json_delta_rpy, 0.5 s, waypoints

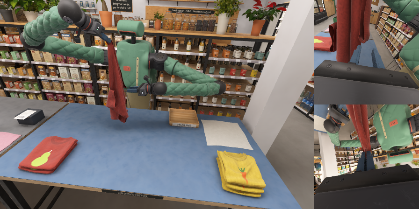R 591 -15 611, -69 44 -57, -54 -84 0, 3. L 527 76 305, -15 -97 -17, -99 15 0, 32. Base. Camera 1426 316 711, -87 -5 -49, -9 100 5

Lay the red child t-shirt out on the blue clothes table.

{"right": {"position": {"x": 0.3, "y": -0.1, "z": 0.1}, "grip": 0.05}, "left": {"position": {"x": -1.8, "y": -35.6, "z": 1.0}, "rotation": {"roll": 0.1, "pitch": -0.1, "yaw": 0.0}}}
